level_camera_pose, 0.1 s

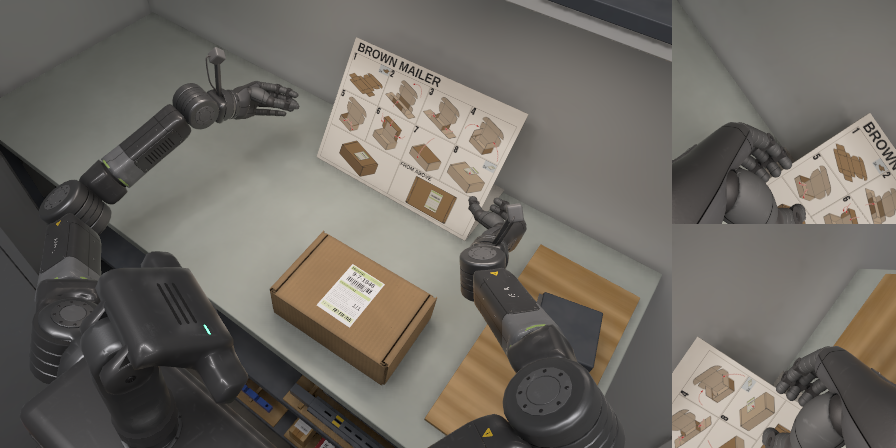R 288 786 658, -23 25 94, 93 35 13, 38, tips 15 20 124, 21 73 126, 4 73 125, -12 73 121, -27 76 109. L -90 786 948, 97 25 2, 11 -35 -93, 38, tips 15 -20 125, 21 -73 125, 4 -73 125, -12 -74 122, -28 -76 109. Base. Camera 1832, 1 79 61, 100 -1 0
R572697414477525594593535513038t500500500i500500500m500500500r500500500l500500500 L478696487597525502511465407038t500500500i500500500m500500500r500500500l500500500 B500500500

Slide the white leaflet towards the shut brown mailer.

R572702414477525594593535513038 L477702487597525502511465407038t500499500r499500500l500501500
